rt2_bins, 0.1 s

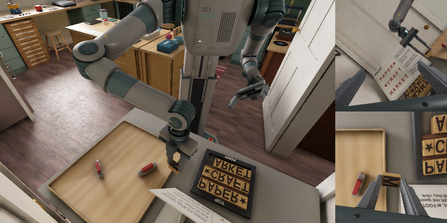R 595 -181 933, 0 0 -100, 65 76 -1, 44. L 360 128 1059, 83 -54 15, -32 -67 -67, 128. Base. Camera 968 -223 1530, -75 1 -66, 0 100 2

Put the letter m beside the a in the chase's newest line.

0 121 144 126 129 126 93 187 128 128 128 128 128 128 0 128 128 128
